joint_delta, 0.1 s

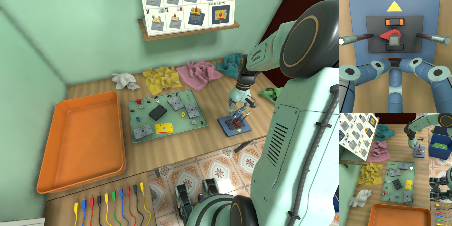R joints 23 25 102 -2 55 -87, 379 -198 62, -22 -2 -98, 41 91 -10, 7, tips 0 -16 147, 12 8 147, -4 2 145. Torso joints 196. Base. Camera 47 197 633, 55 -10 -83, -18 -98 0

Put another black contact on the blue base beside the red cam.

R500500503499497496493t500503499i497496498m500500499 B500500500
